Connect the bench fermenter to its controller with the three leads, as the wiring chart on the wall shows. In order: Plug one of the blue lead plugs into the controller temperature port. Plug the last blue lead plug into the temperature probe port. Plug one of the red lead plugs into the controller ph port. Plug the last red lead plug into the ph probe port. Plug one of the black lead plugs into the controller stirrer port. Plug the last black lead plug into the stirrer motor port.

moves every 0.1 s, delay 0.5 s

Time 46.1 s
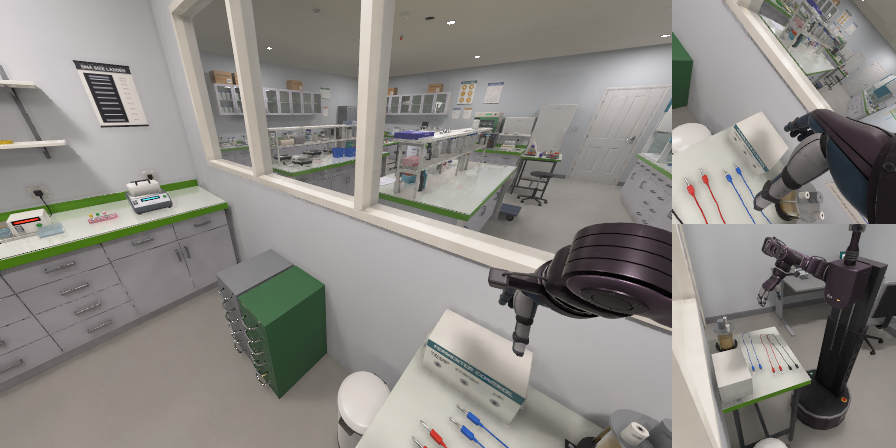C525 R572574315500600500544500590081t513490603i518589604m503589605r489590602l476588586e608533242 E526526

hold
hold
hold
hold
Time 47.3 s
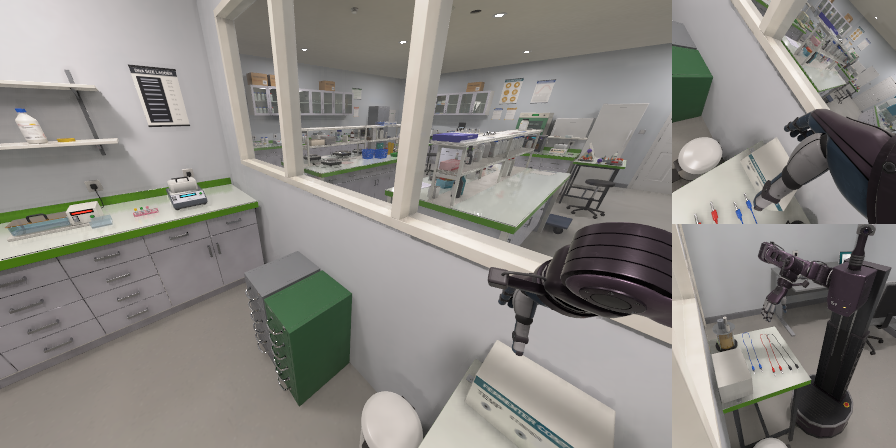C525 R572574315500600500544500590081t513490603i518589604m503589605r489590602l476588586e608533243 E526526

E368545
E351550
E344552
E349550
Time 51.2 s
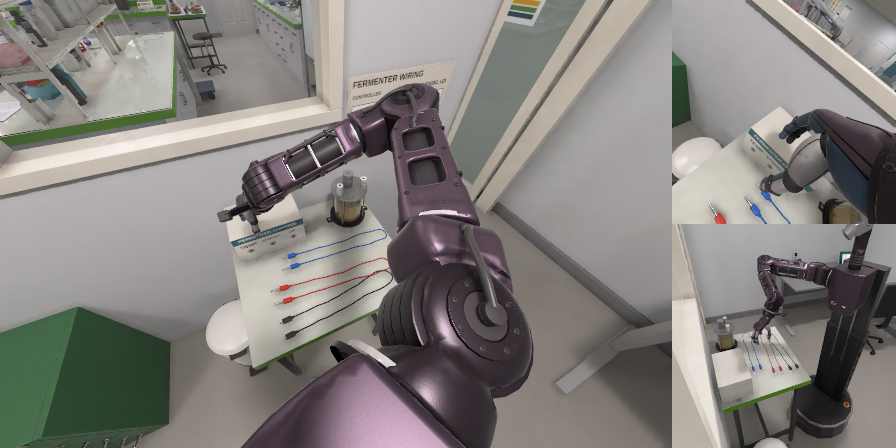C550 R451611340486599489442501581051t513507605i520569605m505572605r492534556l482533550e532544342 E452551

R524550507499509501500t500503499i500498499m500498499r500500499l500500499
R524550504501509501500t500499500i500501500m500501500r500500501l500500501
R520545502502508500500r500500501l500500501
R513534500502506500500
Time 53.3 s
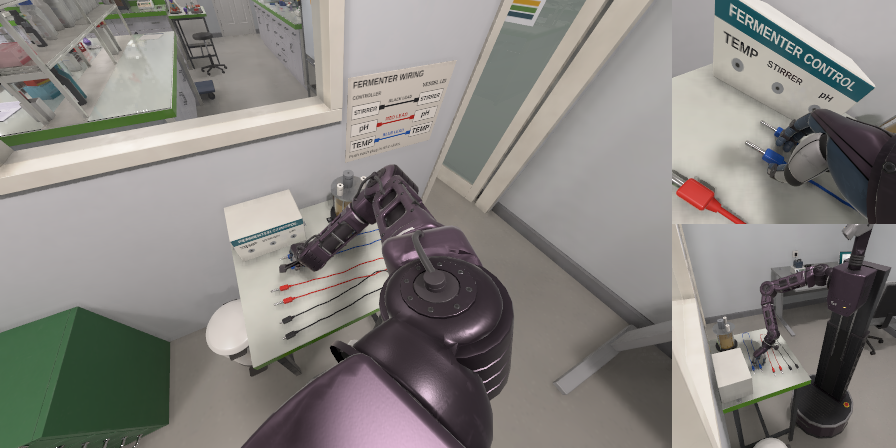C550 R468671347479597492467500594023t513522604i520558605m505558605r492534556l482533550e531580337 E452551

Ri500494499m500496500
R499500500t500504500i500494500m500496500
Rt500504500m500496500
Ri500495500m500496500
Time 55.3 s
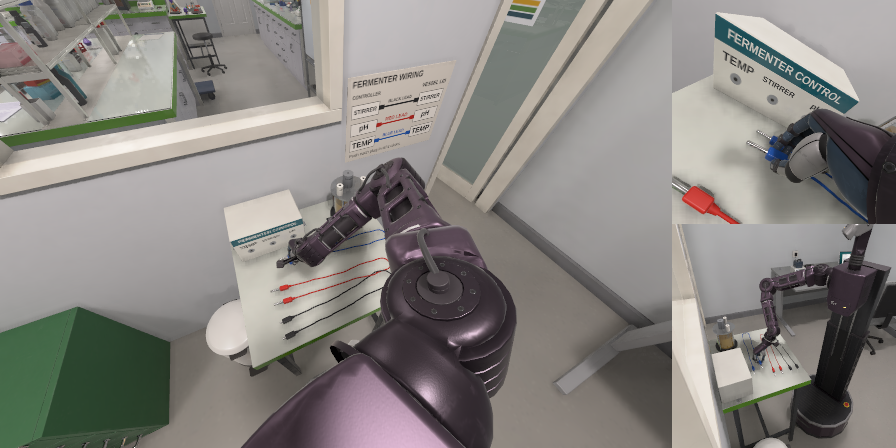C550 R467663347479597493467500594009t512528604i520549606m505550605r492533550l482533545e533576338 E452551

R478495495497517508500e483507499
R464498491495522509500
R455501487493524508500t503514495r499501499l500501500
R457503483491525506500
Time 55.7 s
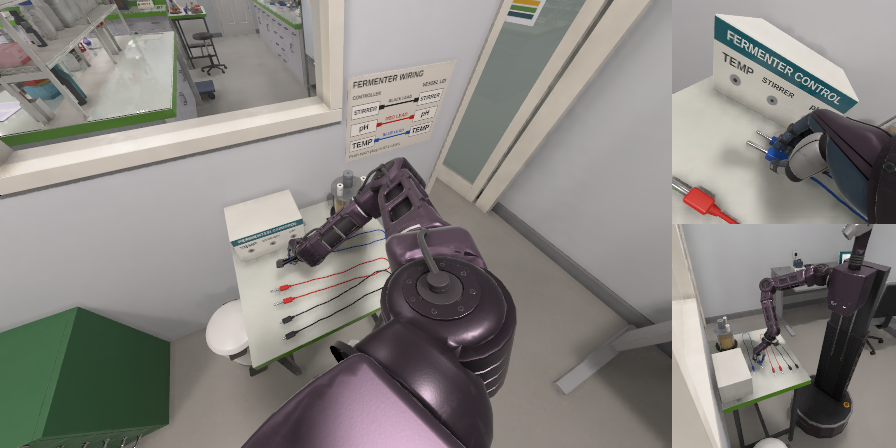C550 R467663347478597493468500595009t512528604i520549605m505550605r492533549l482533544e534576338 E452551

R466503482489524505500
R477501484487524505500e475509492
R486499487486523505500e485505495
R491498490486522506500e493504497
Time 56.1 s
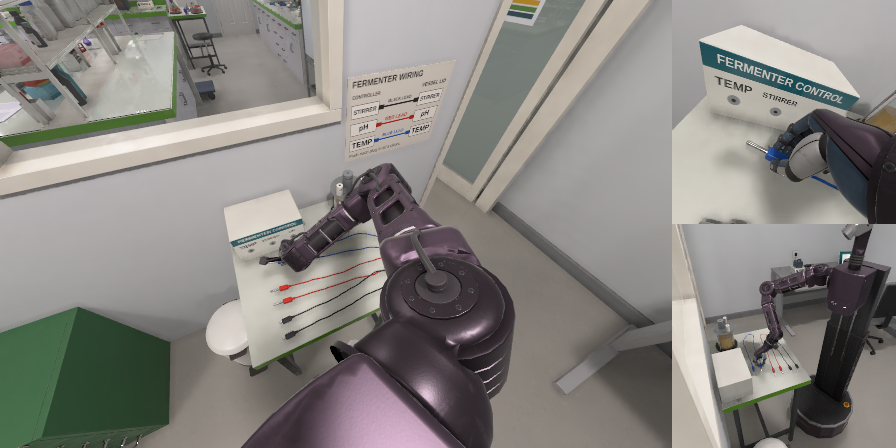C550 R456662345466594494493504600009t512528604i520549605m505550605r492534548l482534543e527579338 E452551

R495499492486522507500e499504498
R497499493486522508500
R499499495485522508500
R500499497485521508500
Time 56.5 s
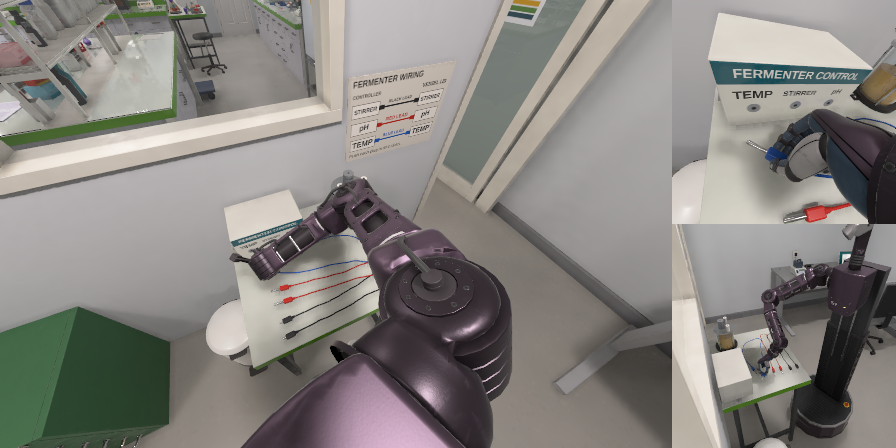C550 R444663338456590492526521594009t513528604i520549606m505550605r491535547l482535543e514585334 E452551

R500500498486521509500e513510496
R500500498486521510500e518521490
R501501498486521510500e521529485
R501502499486520509500e520531481
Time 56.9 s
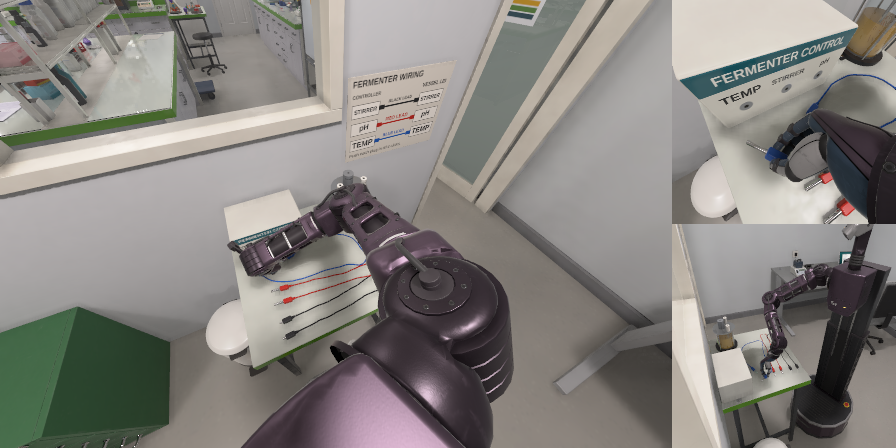C550 R441662335444583490550543575009t513528604i520549606m505550605r491535547l482535543e512587333 E452551

R500501500489515508500e514525483
R500501500493510505500e509516488
R500500500497505503500
R500500499499502501500
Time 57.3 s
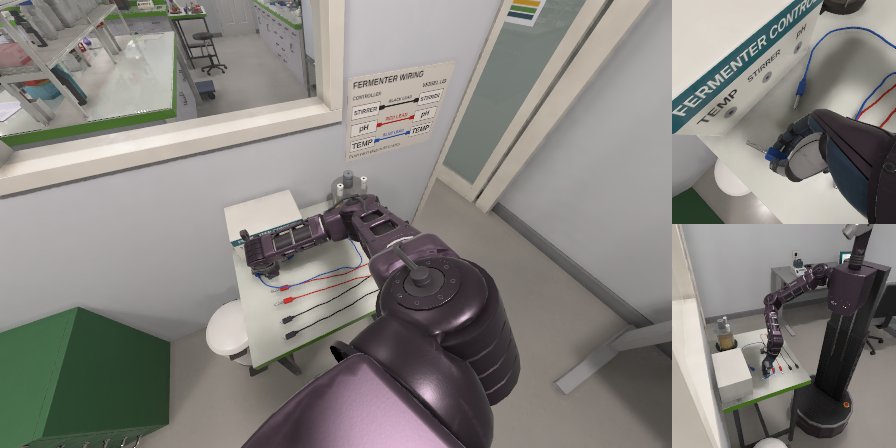C550 R441662335432573493562563546009t513528604i520549606m505550605r491535547l482535543e517592331 E452551

hold
hold
hold
R499499499
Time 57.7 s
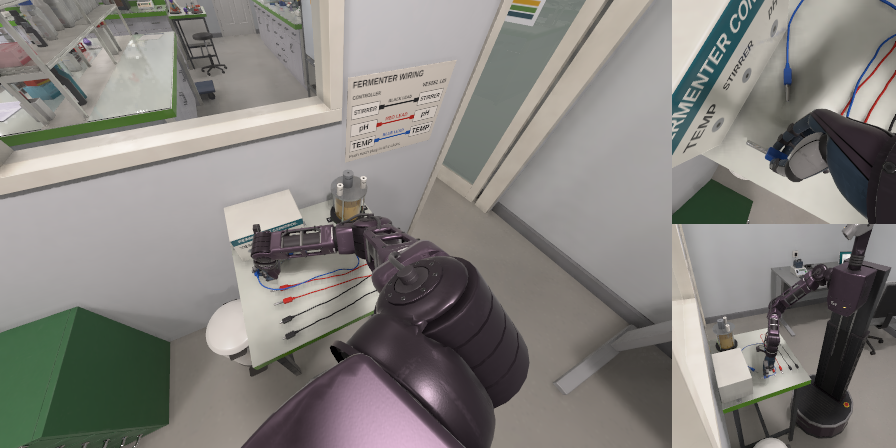C550 R441662335424565497563574524009t513528604i520549606m505550605r491535547l482535543e523602324 E452551

hold
R499499498
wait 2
Rt501514496i499491497r500501499
R500500501
R496500510500501500500
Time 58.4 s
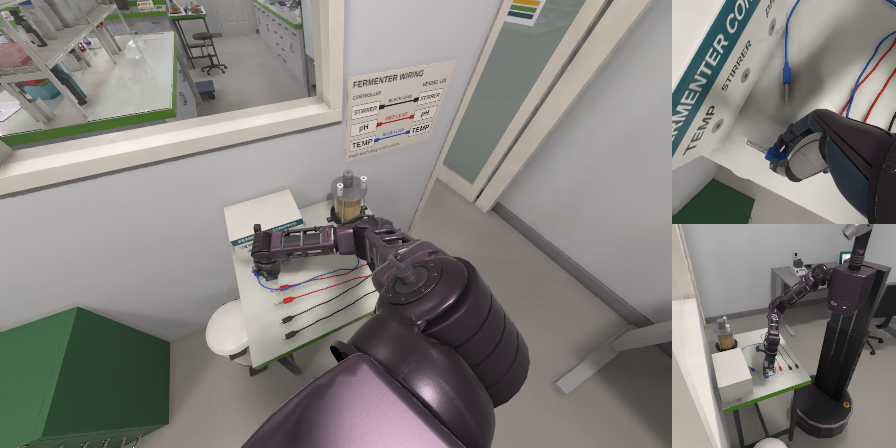C550 R441662335424565497563575523009t513528604i520549606m505550605r491535547l482535543e524602324 E452551

R491500521
R490499521500501500500
R493499515
R496499508
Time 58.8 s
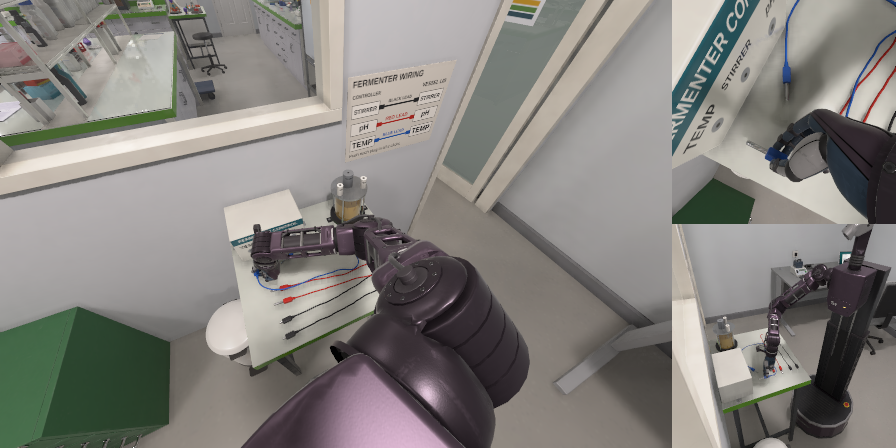C550 R441662335424565497562575523009t513528604i520549606m505550605r491535547l482535543e524602324 E452551

R497499506
R498499505
R497499504t503515495i498492497m500494498
R497500504
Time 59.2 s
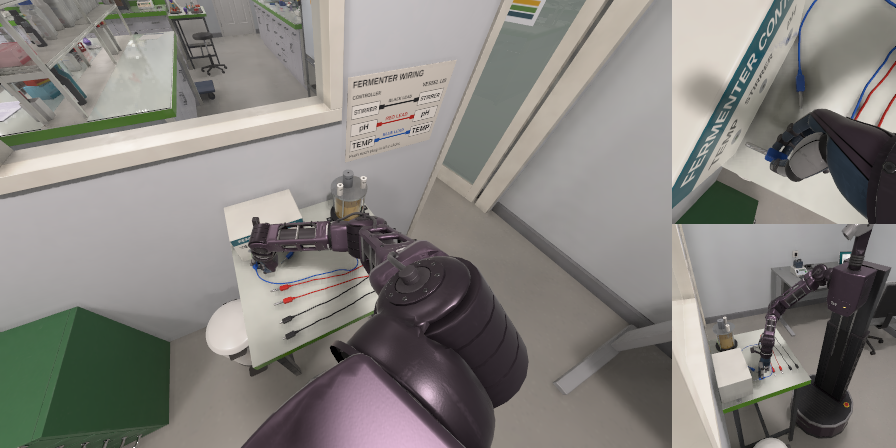C550 R438662342424565498563575522009t512527605i520548605m505550605r491536547l482535543e520602324 E452551

R498499504
R499499502
hold
hold
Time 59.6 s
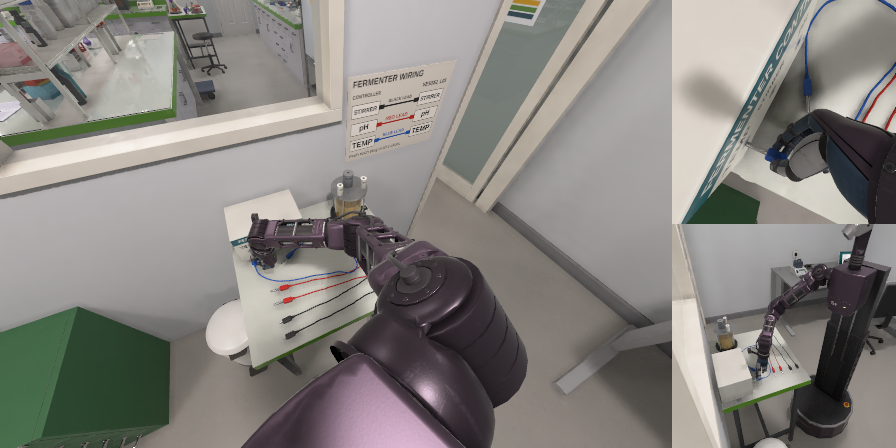C550 R437662345424565498563575522009t512527605i520548605m505550605r491536547l482535543e518601325 E452551

hold
R499499499t504524489i497487494m500490495r500500501
R498499502t505535480i496481490m499484491
R497499506t506535479i496480490
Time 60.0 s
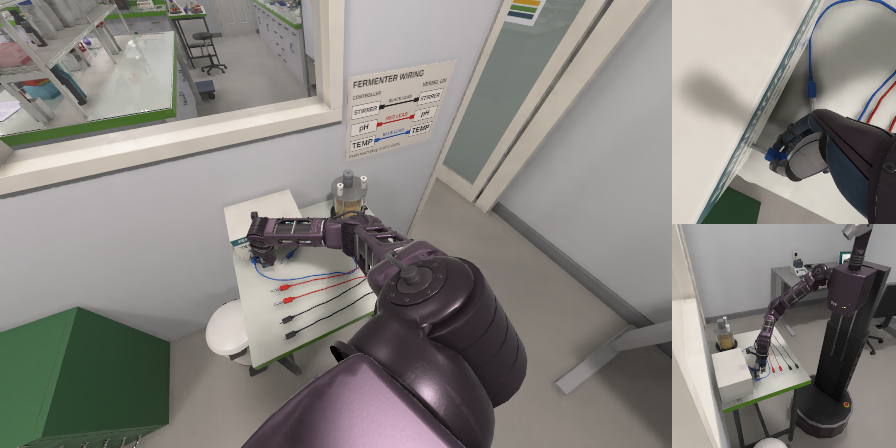C550 R436662347424565498563575522009t513527605i520549606m505550605r491536547l482535543e517601325 E452551

R496499508t506535480i496479490m497483491
R495498509r500501499
R495499508
R494498509
R495497509
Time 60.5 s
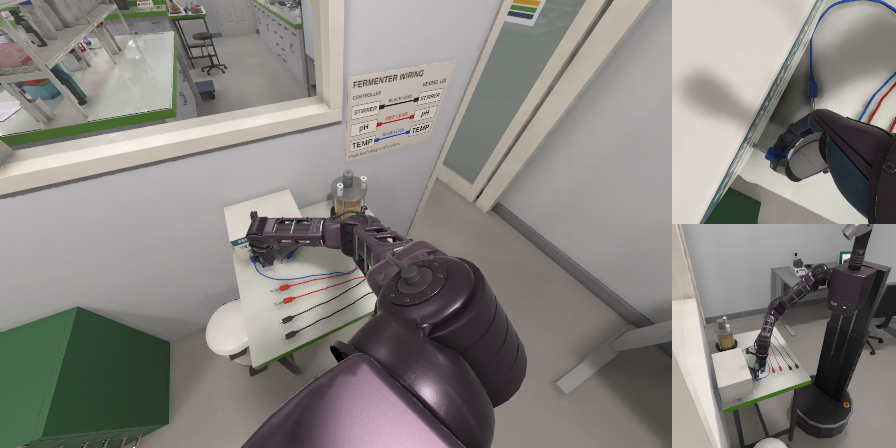C550 R435662347424565498563575522008t513529604i520549605m508550604r491536548l482535543e516601325 E452551

R495497508t507536479
R495498506
R495498505
R495499503
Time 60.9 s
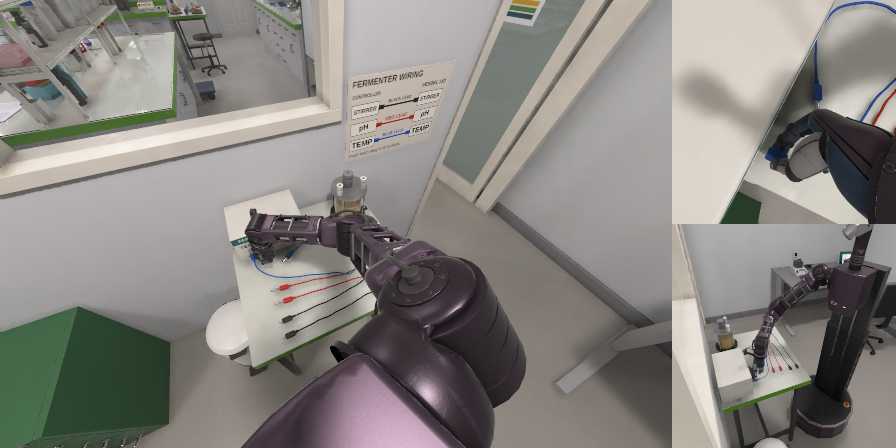C550 R434662350424565498563574522007t512529604i521548605m508549604r491536547l482535543e514600325 E452551

R496500503
R497500504
R497499505
R497499507
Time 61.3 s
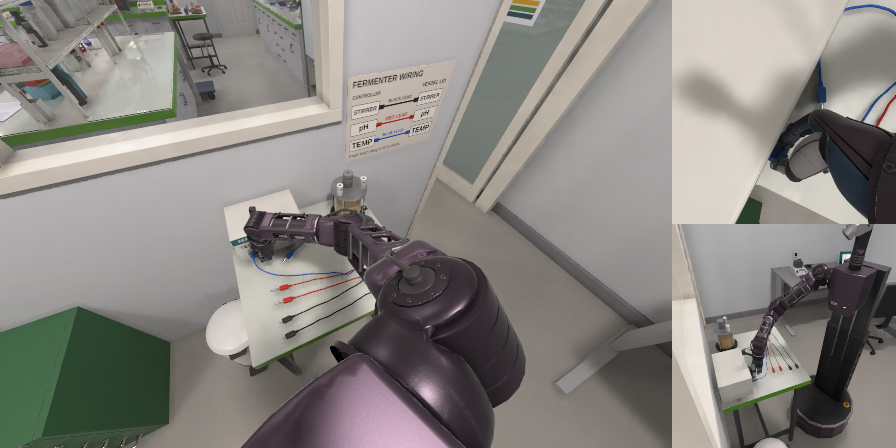C550 R433662352424565498563574522008t513529604i521548605m508549604r491536547l482535543e512600325 E452551

R496498508
R495498508
R494499509t509536479m496483491
Rt506536479
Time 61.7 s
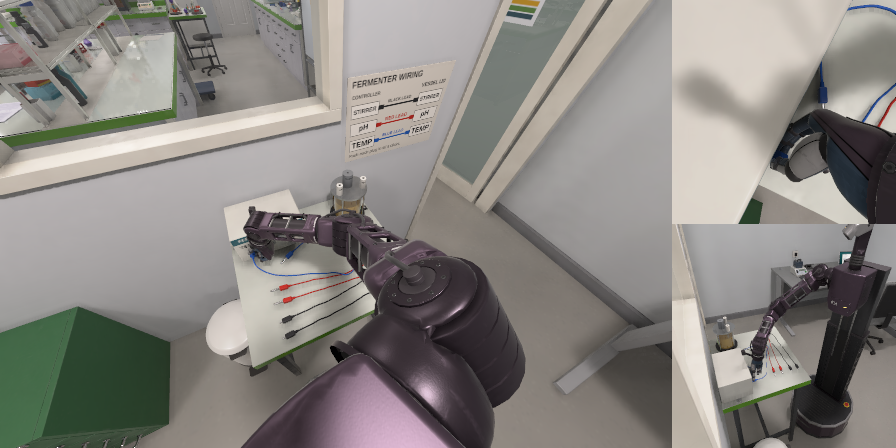C550 R433662352424565498563574522008t513529604i521548605m508549604r491536547l482535543e511600325 E452551

hold
hold
hold
R498499501
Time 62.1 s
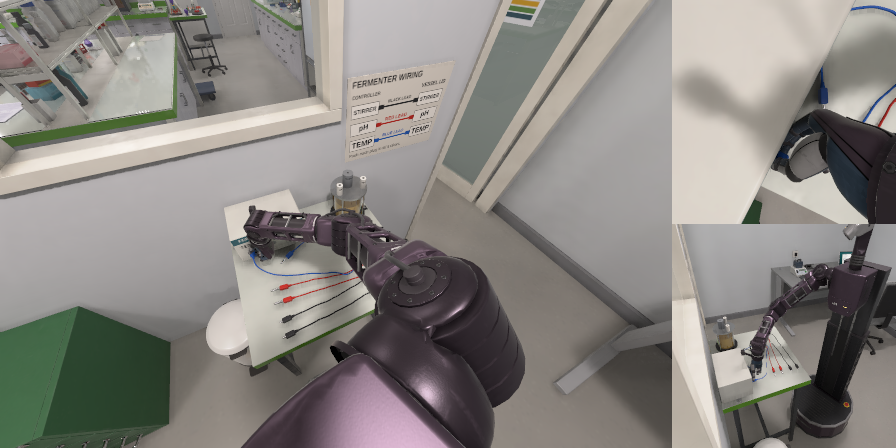C550 R433662353424565497563574522007t511529604i520548605m508549604r491536547l482535543e511600326 E452551

R501499495
R501500495
hold
hold
R499499499t504528487i496485494m500487494
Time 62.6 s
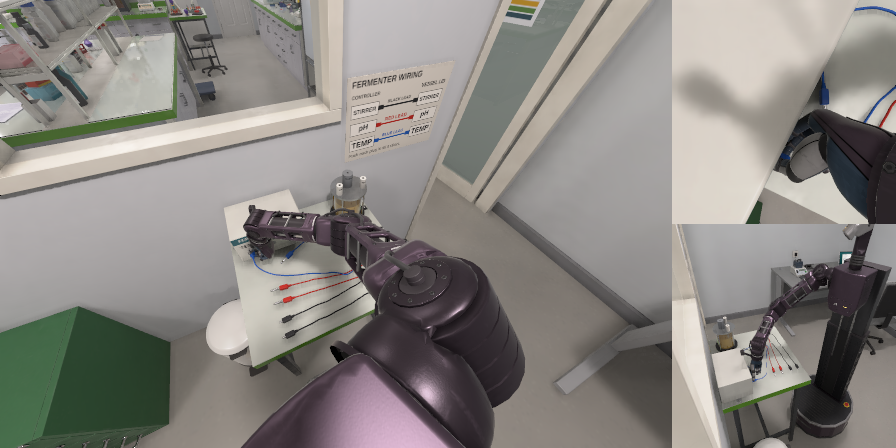C550 R433662354424565497563574522007t509529604i520548605m504550605r491536547l482535543e510599326 E452551

R499499501t501510497i499495498m500495498
R499499501t500499500i501501500m499501500
R499499500t500497500i501503500m499503500
R502499495t500495500i500505500m499505500
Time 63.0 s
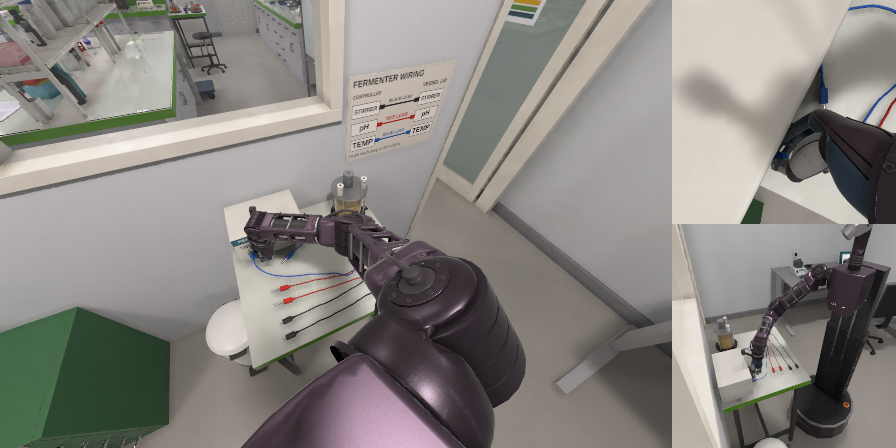C550 R434662352424565498563575522008t511529604i521548605m505550605r491536547l482535543e513600324 E452551

R506499488t502492500i500509499m500509500r500498502l500500501
R511498479t502494500i500507499r500499502l500498504
R512497476t501497500i499504500m501502500r500498505l500499503
R509498483t501500500i499500500r500499503
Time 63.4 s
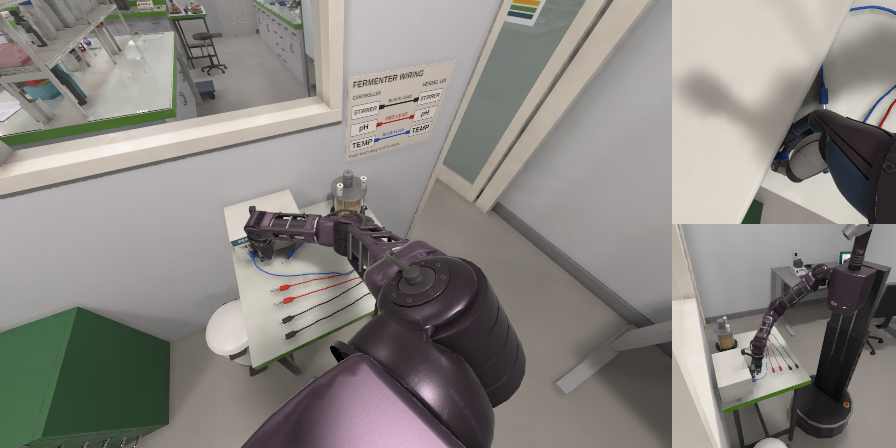C550 R433662352424565498563574522010t511527604i520550606m505551605r491536547l482535543e512600325 E452551

R503500493l501499503
Ri500499500r500500502
hold
R501498498r500500502l500500502
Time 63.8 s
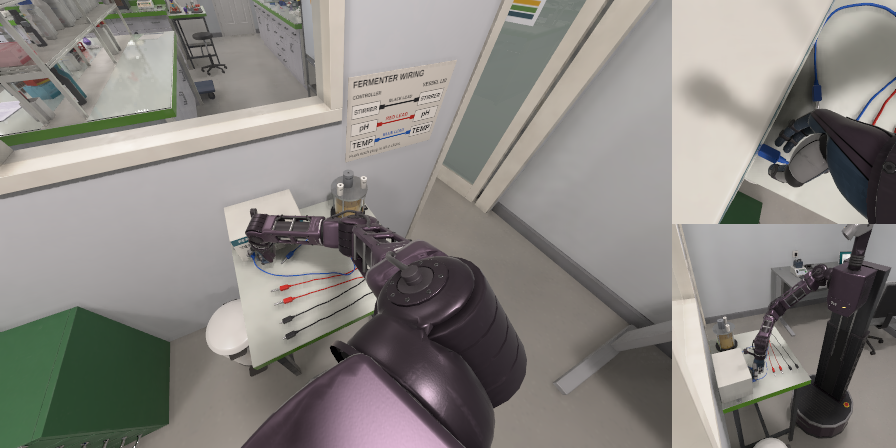C550 R436662348424565498563575522026t512520604i521558605m505559605r492535548l482534544e516601324 E452551

R509490495r500500502e512494505
R517483492501498500500e521491508
R517486494505490498500r500500502e520490508
R512494497510481496500r500500501e512492507
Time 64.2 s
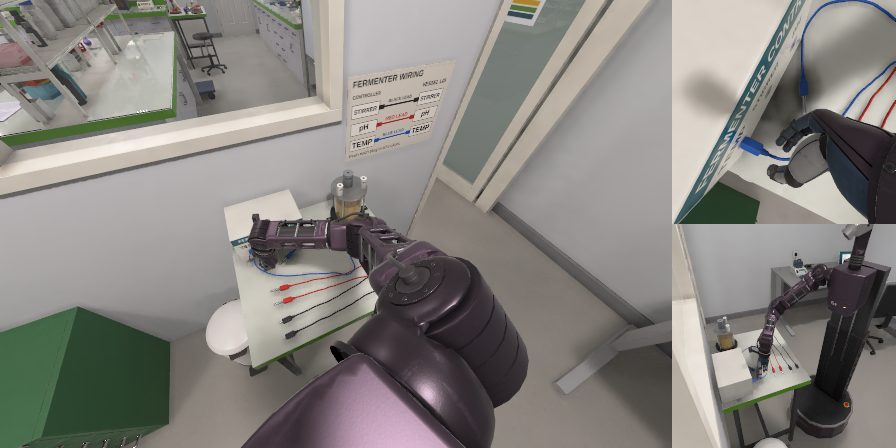C550 R438661344424565498563575522025t513520604i520558605m505558605r492534552l482533548e519602324 E452551

R509499501514476495500e509492506
R510501504515474495500t500496500i500505500m500504500
R512502506516474495500
R513503506516475495500
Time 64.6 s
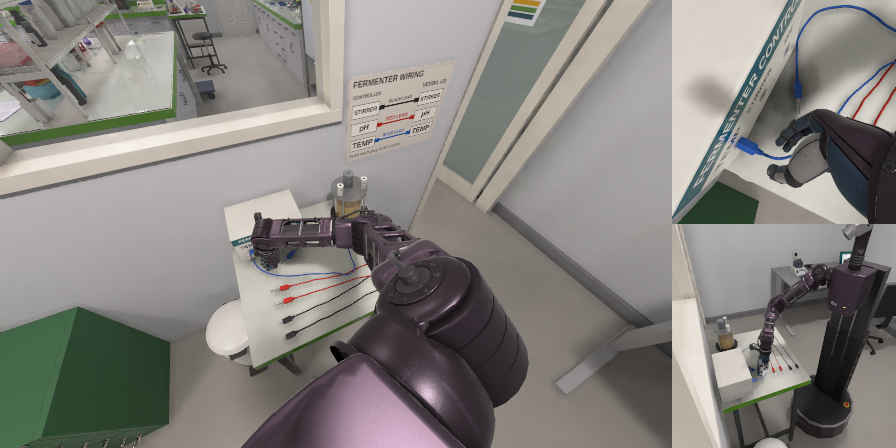C550 R441658343424565498563574523025t513520604i520558605m505558605r492534555l482533550e524600326 E452551

R513503507516476496500i500501500
R514503508516476496500m500501500
R514503508516475495500
R514502508516476495500
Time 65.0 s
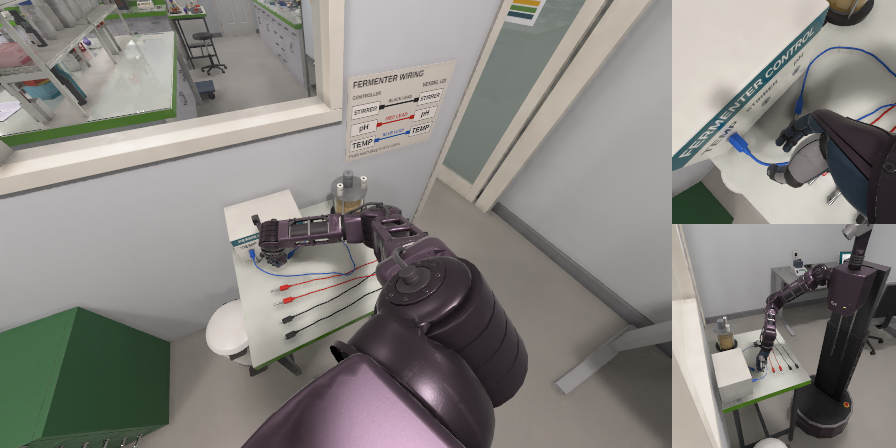C550 R446657343430571487555564554027t513520604i520559605m505559605r492534555l482533550e529597328 E452551

R514500509516476495500e514488505
R514500508516476495500e515488504
R513499509516476495500e513489503
R512499508516476495500e513490502
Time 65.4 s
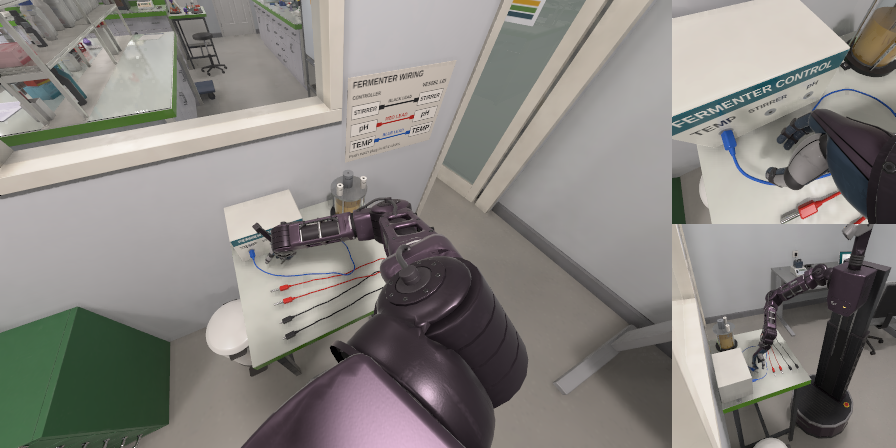C550 R452659346441579481534545583033t513517604i520563605m505562605r492534555l482533550e534594330 E452551

R511498508516476495500e512490503
R510498507516476495500
R508498506516476495500
R507498505516475494500
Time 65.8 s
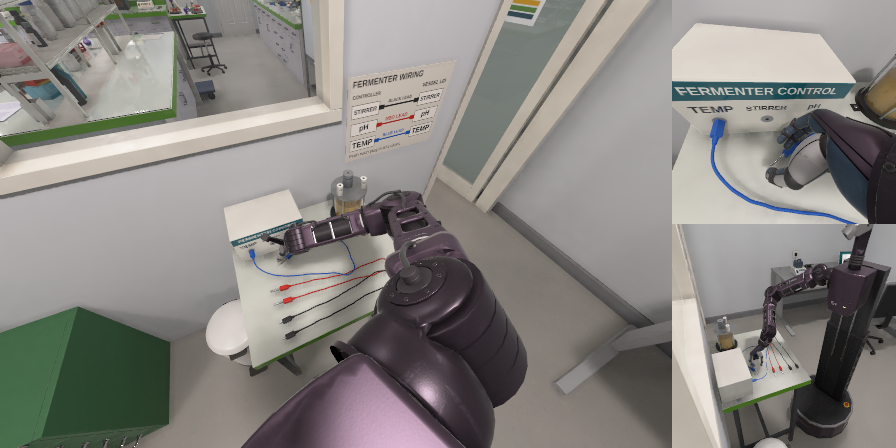C550 R458660350454587482504522597033t513516604i520562605m505563605r492534555l482533550e540590331 E452551

R505499504515475494500
R504500504514476494500
R501501502511482495500
R500501501507488497500
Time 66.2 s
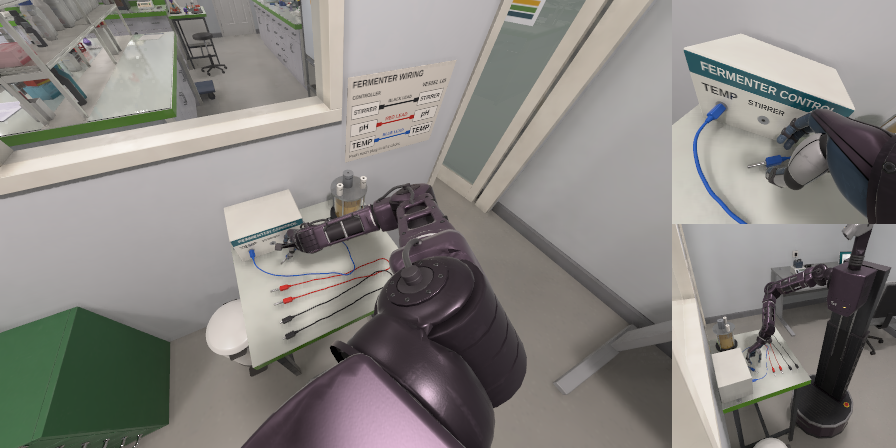C550 R463659354466593489471501596033t513516604i520562605m505563605r492534555l482533550e544586332 E452551

hold
R500500499501498500500
hold
hold
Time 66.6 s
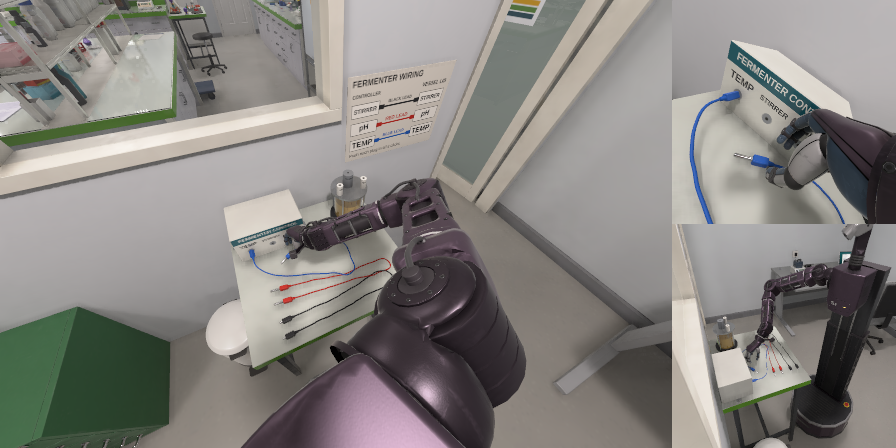C550 R466659356476597499439485578033t513516604i520562605m505563605r492534555l482533550e547583333 E452551

R493511499500506500500t500504500i500495500m500495500
R488523499500510500500i500498500m500498500e481520495
R487527498500508500500i500497500m500496500
R492522500t500504500i500498500
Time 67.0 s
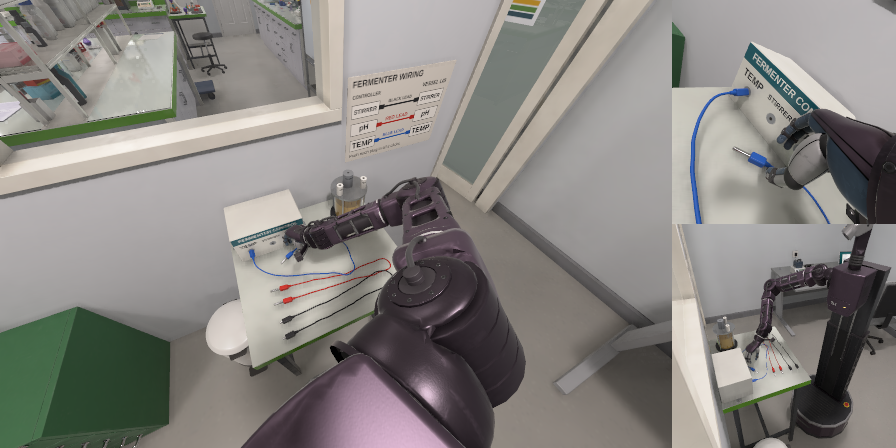C550 R466660357478598503430482570033t513516604i520562605m505563605r492534555l482533550e547583333 E452551

R496516500t500499500i500499500m499500500
R498510500t500505499i500497499m500498499r500500499l500500499
Rt500499500i500499500m500499500r500499500l501500500
Rm501500500r500500501
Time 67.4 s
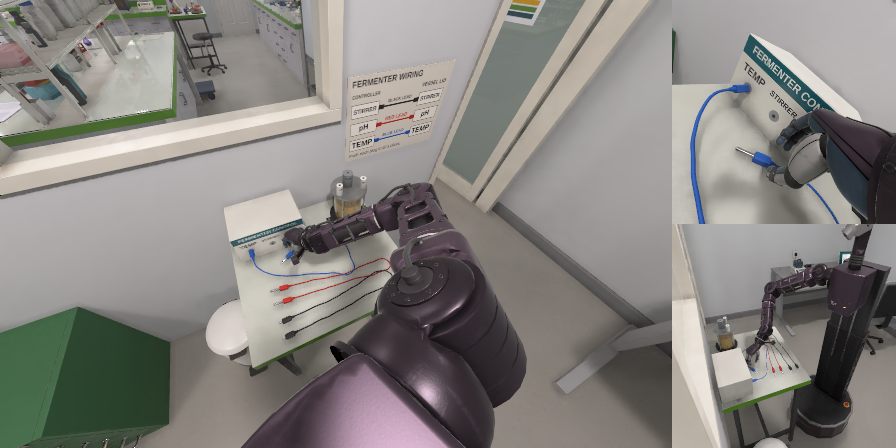C550 R464664357479598505435482574028t513519604i520560605m505560605r492534555l482533550e543587332 E452551

Ri500501501m500501501r500500501
Rt500503500i500496500m500496500
R500500499i500495500
Rt500504500i500494500m500495500
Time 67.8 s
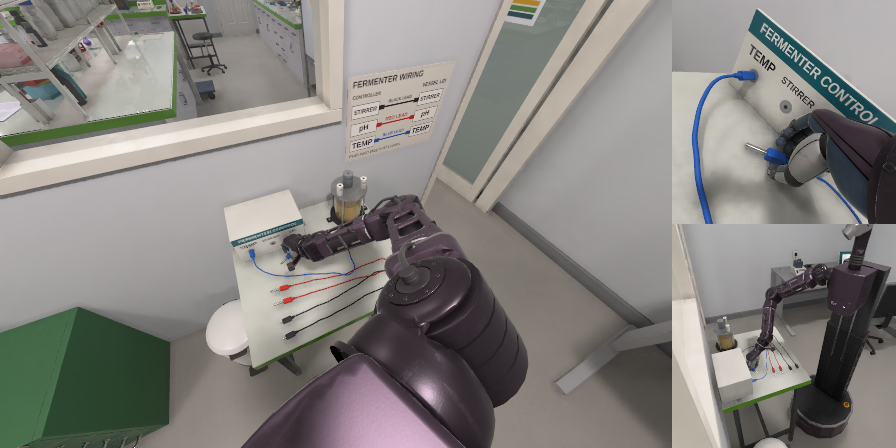C550 R462672357479598505437482576024t513521604i520558605m505558605r492534555l482533550e539592330 E452551

Rt500503500i500495500m500495500
Rt500503500i500494500m500495500
Rt500503500i500494500m500499500
Rt500498500i500494500
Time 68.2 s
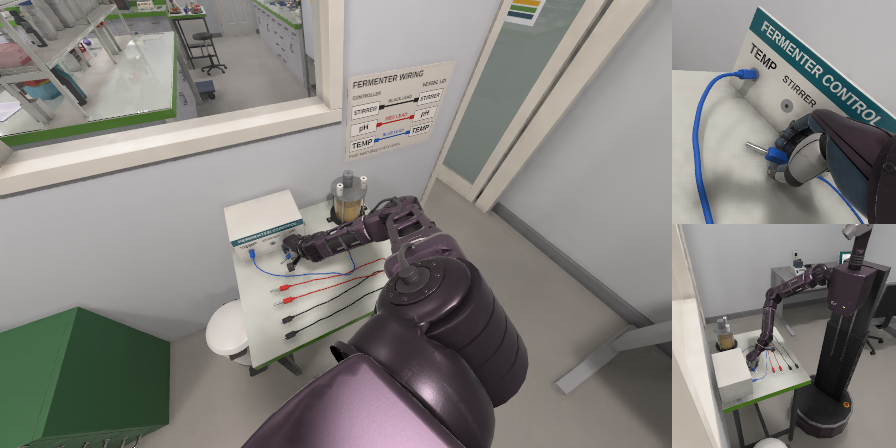C550 R462672357479598505437482576021t513522604i520555605m505556605r492534556l483533550e539593330 E452551

Rt500503499i499498499m500497499r500500499
Rt501510498i499496498m500494498r500500498l500500499
Rt501516495i498495497m499492497r500500497l500500498
R500497499t502516495i499494497
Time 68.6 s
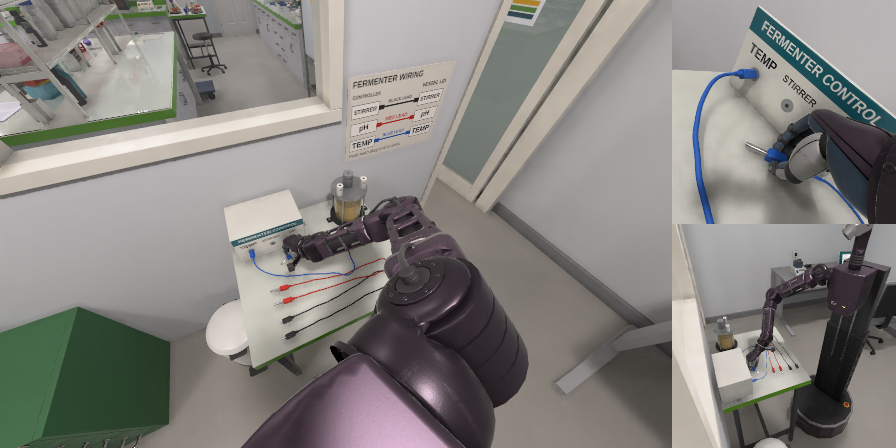C550 R462672357479598505437482576012t513525604i520549606m505551606r492534556l483533550e539593330 E452551

R500493499i498492497m499493497r500500498l501500498
R499485499m500493497r500500498l501500498
R499476499t501515495r500500498
R500477499r500500498l500500498
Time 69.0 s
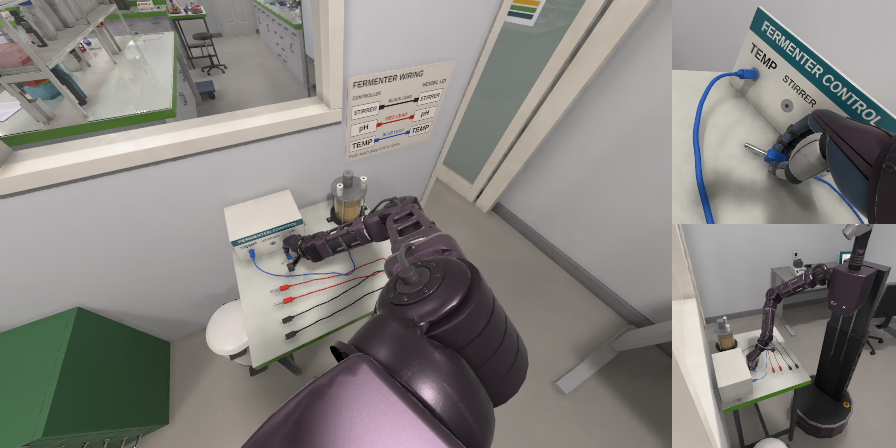C550 R462672357479598505437482576011t513525604i520547606m506550605r492534555l482533549e539593330 E452551

hold
R500497499r500500498l500500498
hold
hold
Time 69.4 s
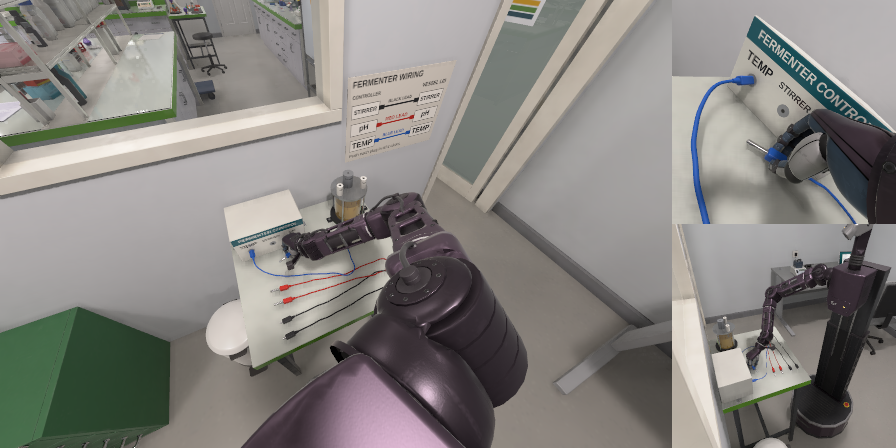C550 R462668357479598505437482576010t513526604i519548605m505549605r492534552l483533547e540591330 E452551

Rt500515495r500501498l500501499
R501498499501500499500
R507494498506499497500
R516488497511498495500
R533483497515496493500i499492497r499501499l500501499
R548479499516495491500e535476499
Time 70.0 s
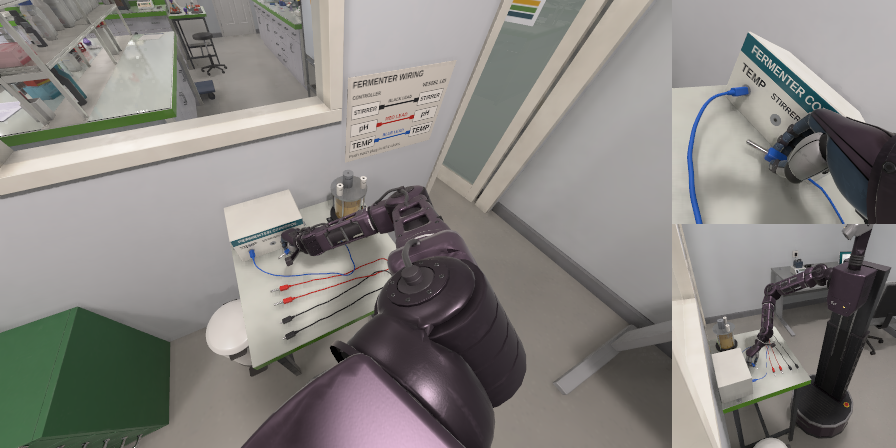C550 R462664357479598505437482576010t513526604i519548605m505549605r492533549l482533544e542588332 E452551

R556477501516495491500e540470497
R557477503515496492500e540468494
R556478504514495493500
R556477506513495493500
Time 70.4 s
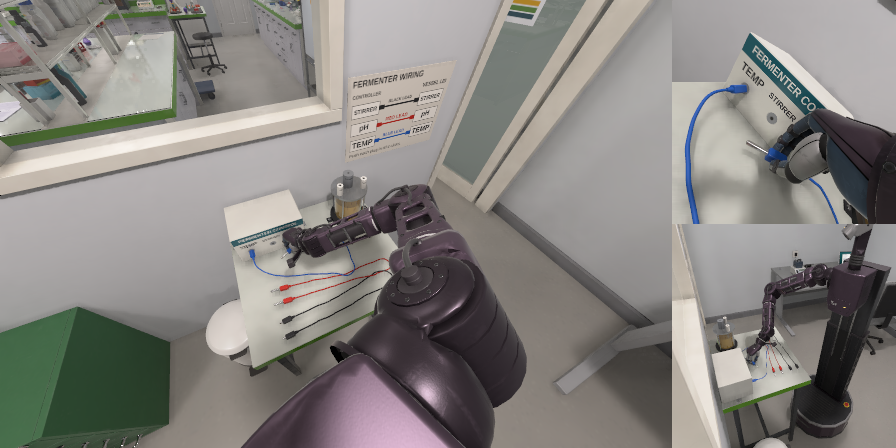C550 R465661357482598513436479573009t513526604i519548605m505549605r492534548l482534544e545586332 E452551

R555476507512495493500
R555475509512495492500
R554474511513495492500
R552474512513494493500
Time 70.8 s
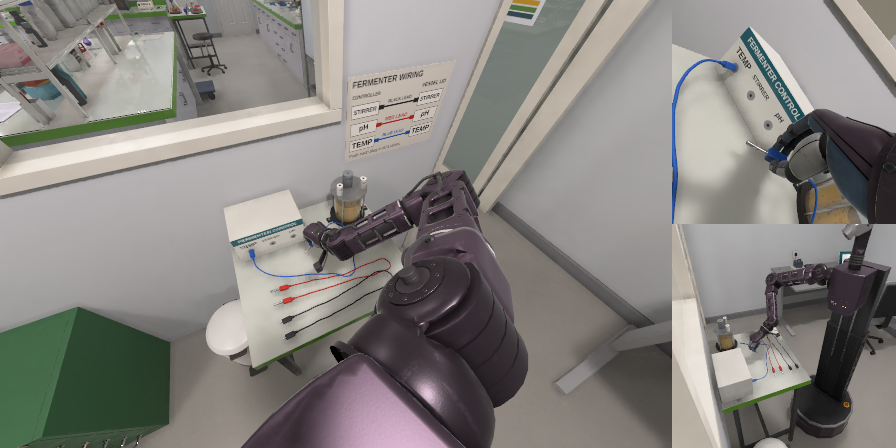C550 R486652358492594533428471563009t513526604i520547605m505549605r491535547l482535543e560576330 E452551

R551473514513494492500
R550471516513493492500
R547469519514493492500
R544466523515492491500
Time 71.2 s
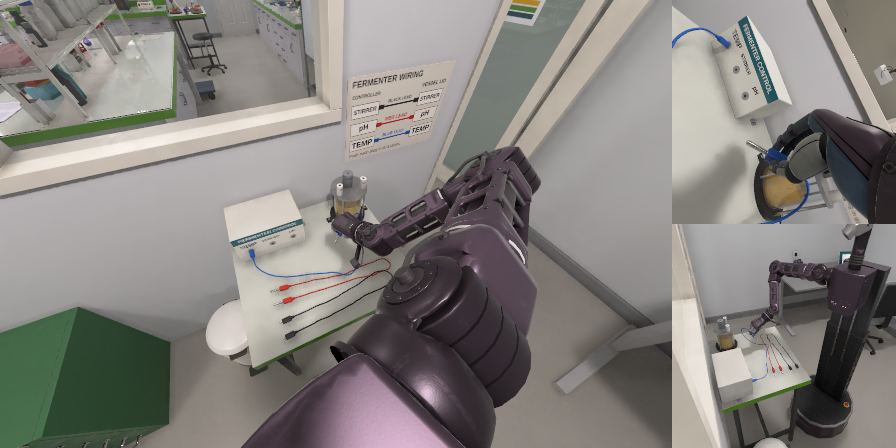C550 R510642362498587550421469552009t513526604i520547605m505549605r491535547l482535543e573560325 E452551

R536464527517491490500e508480486
R528462532518490489500
R514461537519489489500
R498463541519488489500
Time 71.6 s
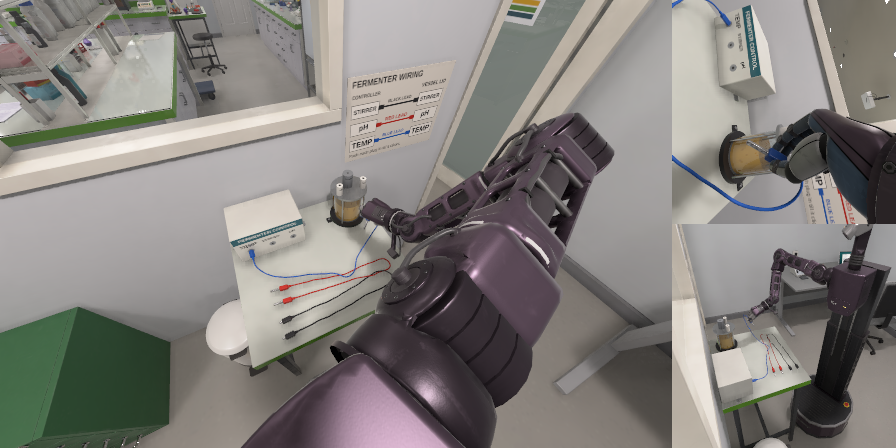C550 R531631368502576565413469539009t513526604i520547605m505549605r491535547l482535543e580545319 E452551

R480469542519488490500
R466478541517488490500
R456491536515488492500
R454502531514488493500
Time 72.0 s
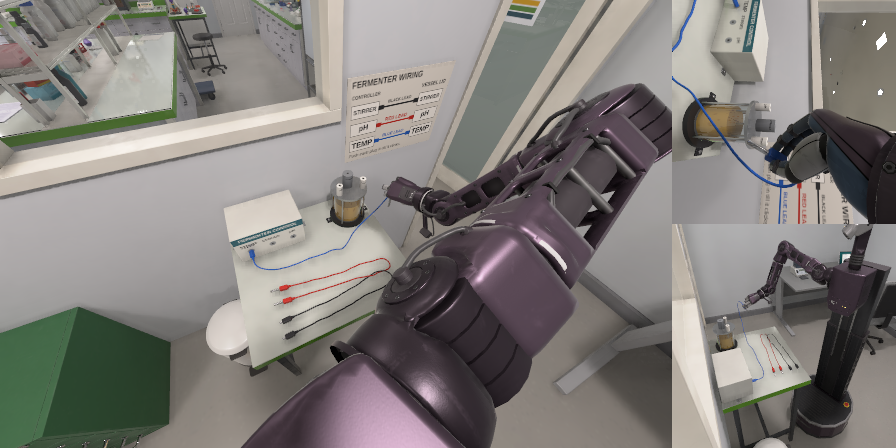C550 R547616380502559581405475520009t512526604i520547605m505549605r491535547l482535543e584535313 E452551

R466512519510490496500
R481516508506493498500
R492512501503496499500
hold
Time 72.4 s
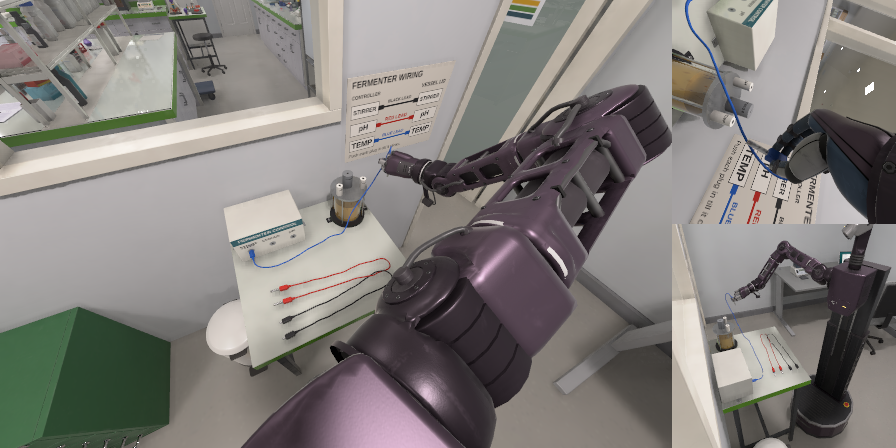C550 R541602397494536593401487498009t512526604i520547605m505549605r491535547l482535543e582537316 E452551

hold
hold
hold
hold
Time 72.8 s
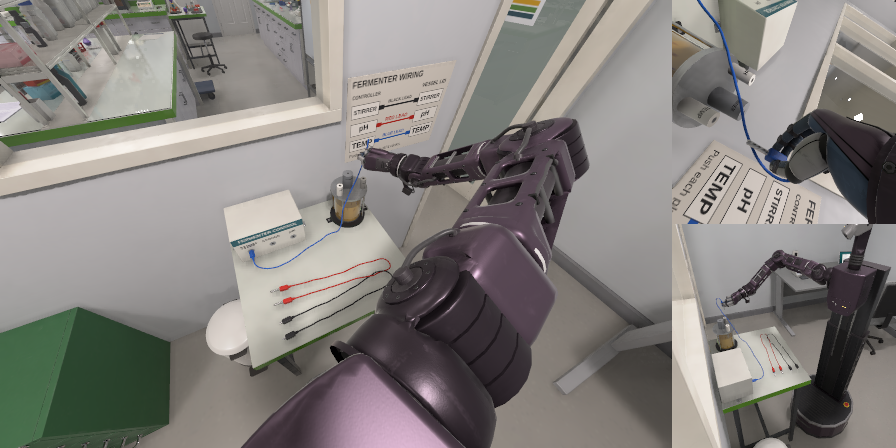C550 R528605406482523596402495483009t512526604i520547605m505549605r491535547l482535543e577549322 E452551

hold
hold
hold
hold
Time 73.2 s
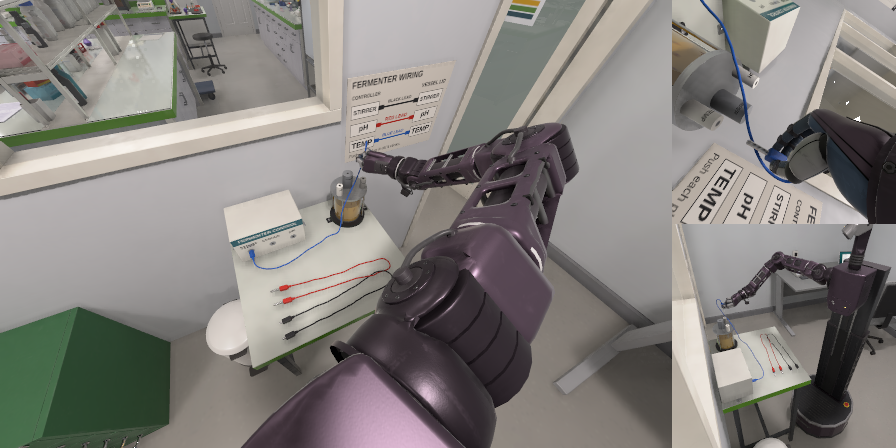C550 R527606407481522596402496481009t512526604i520547605m505549605r491535547l482535543e577551323 E452551

hold
hold
R499512498501500501500
R498524497502500502500t502515495m500494498r500501500
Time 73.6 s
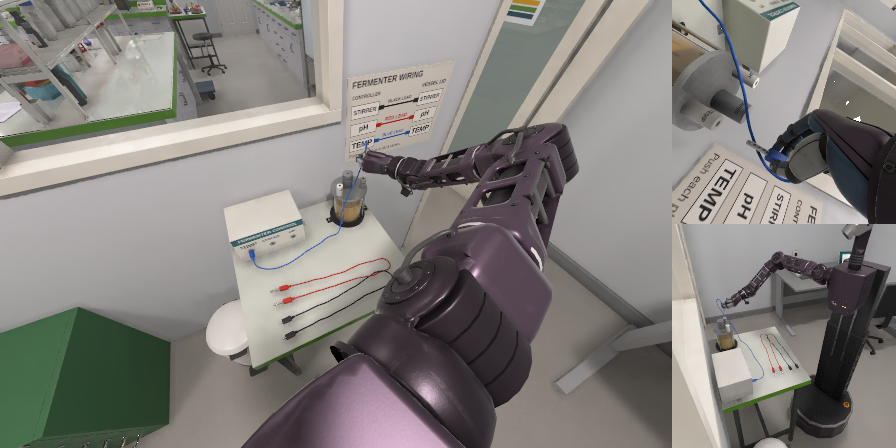C550 R527606406481522596402496481009t512526604i520547605m505549605r491535547l482535543e577551323 E452551

R498524497
R499517498
R500510498
R499507498
R499505499
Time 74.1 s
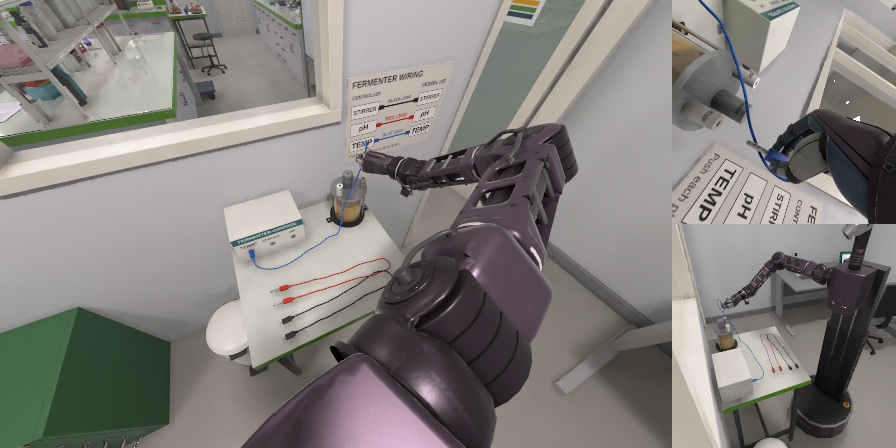C550 R527608406481522596402495482009t512526604i520547605m505549605r491535547l482535543e576552324 E452551

R499505500
R499505499
R499505499
R500505499
